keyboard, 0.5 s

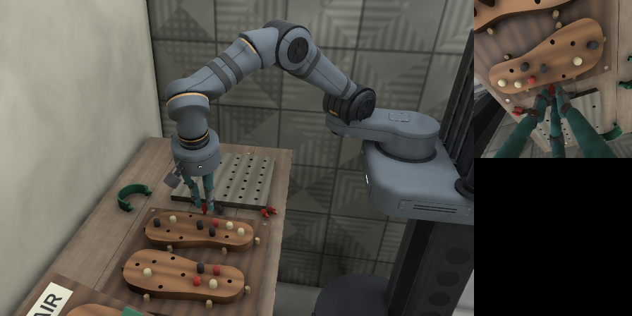R -78 589 731, 6 98 20, -98 10 -19, 19. Camera 648, 0 54 84, 100 0 0

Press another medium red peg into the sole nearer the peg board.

> a60 r14 s42 i3 q29 j1 x2
